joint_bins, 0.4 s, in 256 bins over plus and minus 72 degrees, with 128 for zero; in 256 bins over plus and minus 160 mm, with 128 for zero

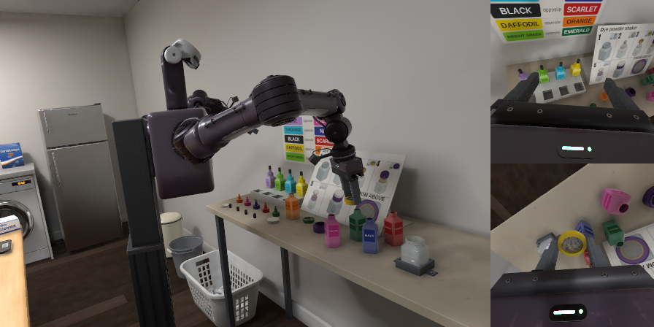R joints 124 57 -122 106 -77 9 143, 502 -303 199, 17 -2 -99, 12 99 0, 46. L joints 87 119 -52 143 -60 8 -53, 409 356 365, 79 -10 -61, -6 -99 9, 110. Torso joints 750. Base. Camera -38 -1143 509, 25 95 -18, 96 -27 -9

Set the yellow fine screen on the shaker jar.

127 127 128 122 128 129 125 85 128 128 128 128 128 128 128 255 128 128 128 128
